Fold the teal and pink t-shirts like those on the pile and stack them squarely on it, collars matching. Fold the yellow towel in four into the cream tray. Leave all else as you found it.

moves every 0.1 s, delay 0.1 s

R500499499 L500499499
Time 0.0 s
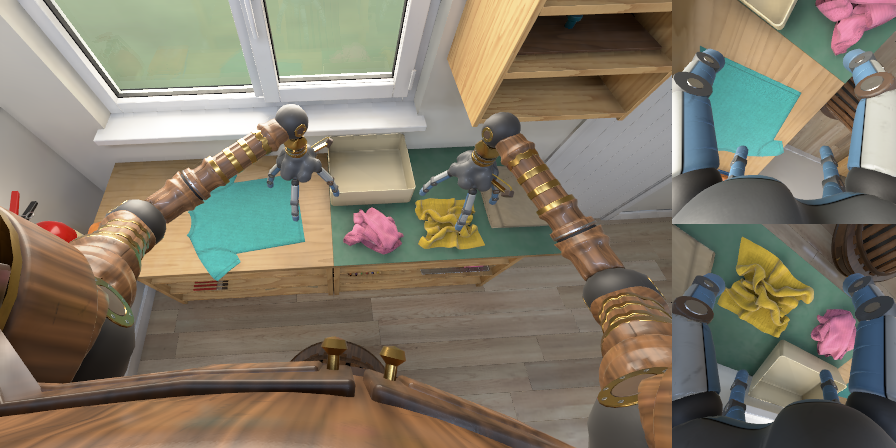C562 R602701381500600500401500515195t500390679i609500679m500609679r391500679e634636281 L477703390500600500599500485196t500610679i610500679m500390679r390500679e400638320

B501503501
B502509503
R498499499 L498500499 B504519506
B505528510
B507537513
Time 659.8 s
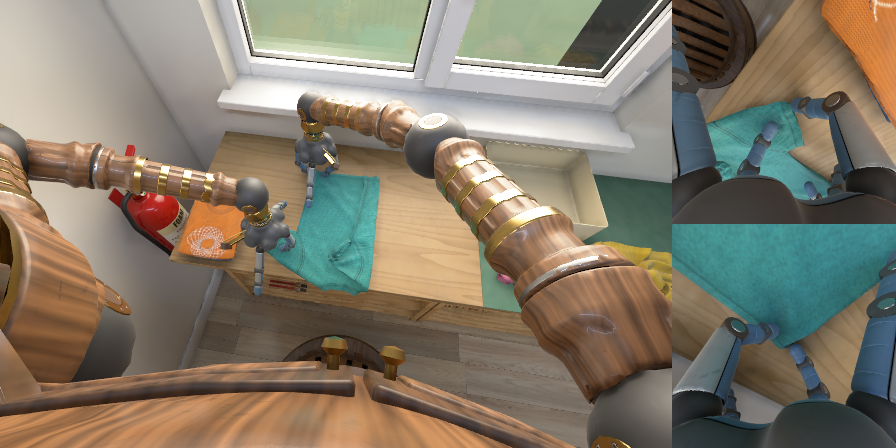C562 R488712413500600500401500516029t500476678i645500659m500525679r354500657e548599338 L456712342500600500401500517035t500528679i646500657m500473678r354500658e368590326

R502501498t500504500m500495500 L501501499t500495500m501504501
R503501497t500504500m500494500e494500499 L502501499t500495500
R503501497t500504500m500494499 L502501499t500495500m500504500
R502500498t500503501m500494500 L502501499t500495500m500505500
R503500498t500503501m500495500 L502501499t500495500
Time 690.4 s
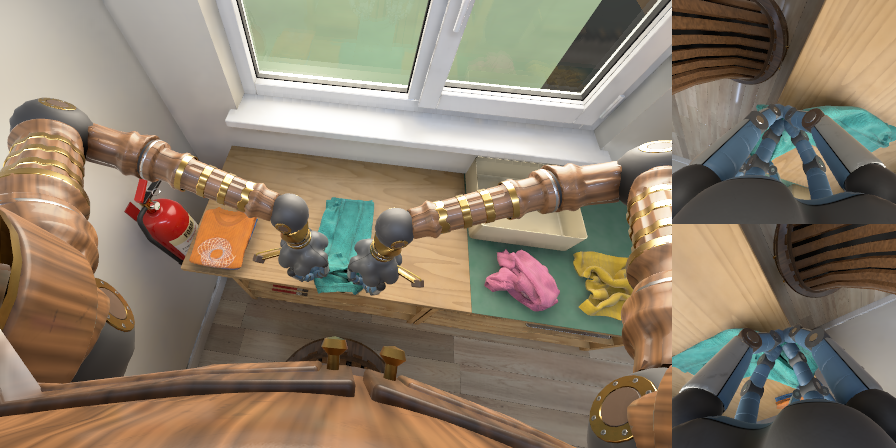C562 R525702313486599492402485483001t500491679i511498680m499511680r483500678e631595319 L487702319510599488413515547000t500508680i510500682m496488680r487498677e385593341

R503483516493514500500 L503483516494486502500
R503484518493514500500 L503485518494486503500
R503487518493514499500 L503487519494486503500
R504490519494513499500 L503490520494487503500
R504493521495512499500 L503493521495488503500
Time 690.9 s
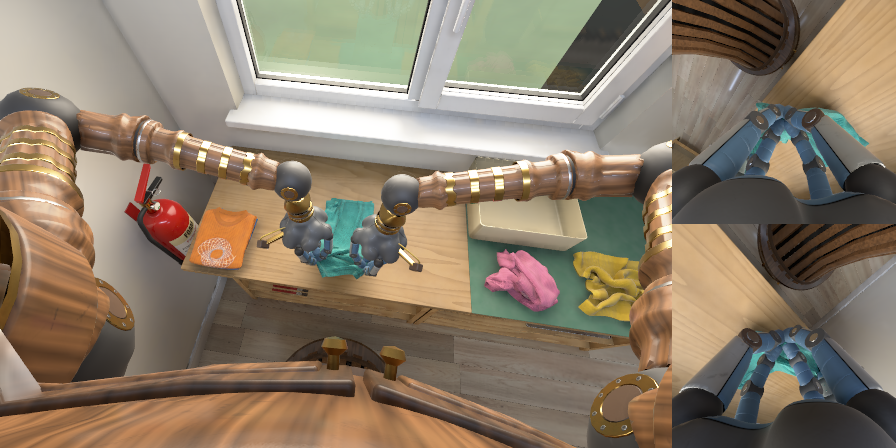C562 R526693323484597482402486515000t500491679i511498680m499511680r484500678e635591317 L489693329510597479402514517000t500508680i510500682m496488680r487498676e384589341

R504495523495511499500e497498503 L504494522495489503500
R504495525495510498500 L504495524496490503500
R504495527495509498500 L505496526496490503500e511497508
R504497527495509498500 L505496527496490504500
R504498527495510498500 L505497528496490504500
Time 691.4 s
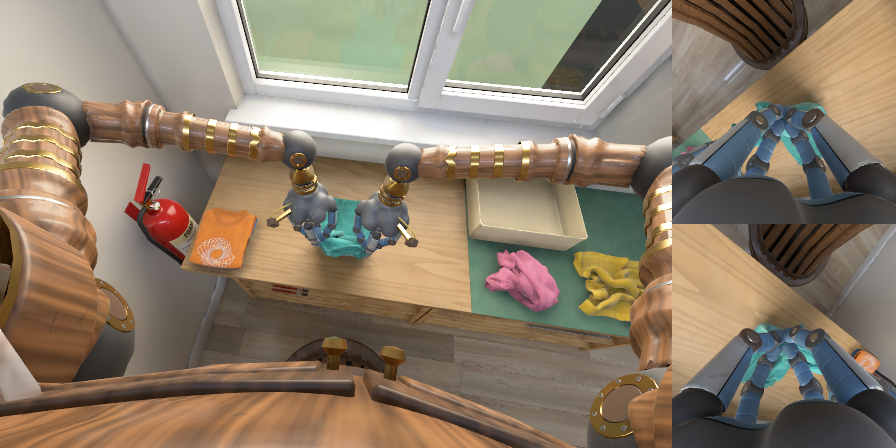C562 R528690335482596476406491534000t500491679i511499680m499511680r484500678e634590318 L491690341510596472400509498000t500508680i510500682m495488680r487498676e388588344

R504498525495511498500 L505498527496490504500
R505499525495511497500e490499508 L504500525496490504500
R505503525495511496500 L504503524497489505500
R504506524495511496500 L504506524497489505500
R503508521495510496500 L503508522497490505500e520504509
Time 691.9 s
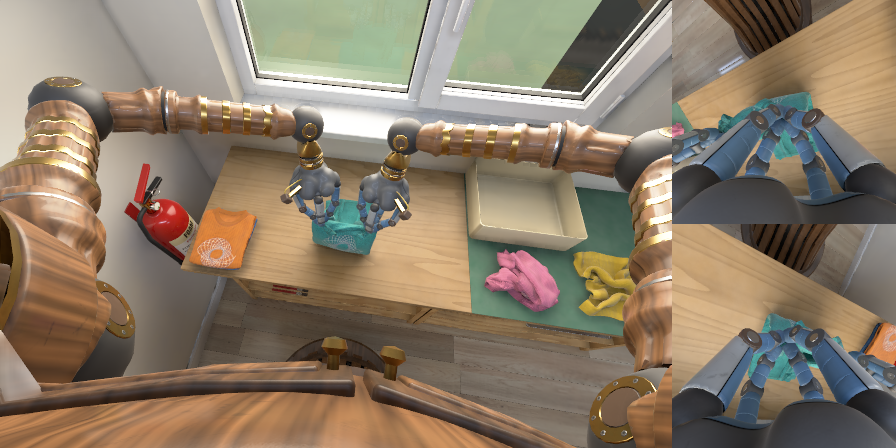C562 R530690350482594470415500552000t500491679i511499680m498511680r484500678e629590322 L493690356508594466403500477000t500508680i510500682m495488680r487498676e395589348

R503509519496509497500 L503509519497491505500e520503509
R503508515497508497500 L503508515498493504500
R502506510498506498500 L502505510499494503500
R500502504 L501502504
R500500500 L500500500
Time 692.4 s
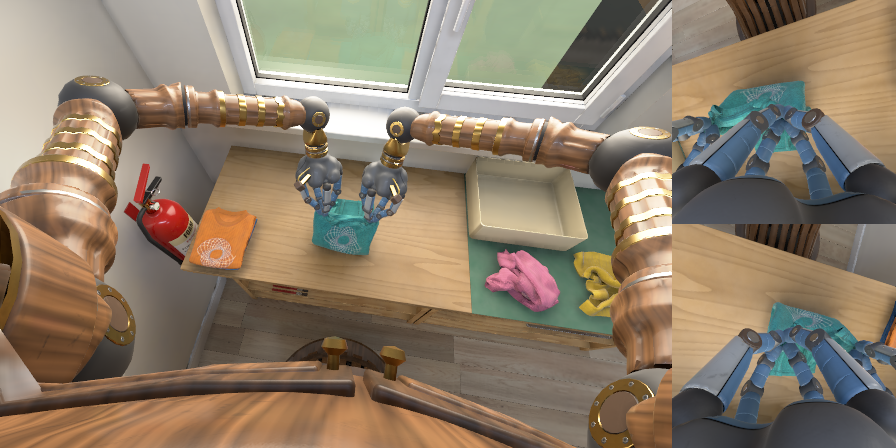C562 R532695360482592465425510565000t500491678i511499680m498511680r484500678e622594324 L495695366506592461408490462000t500508680i510500683m495488680r487498676e403591350

R501499499501500499500
hold
hold
hold
hold
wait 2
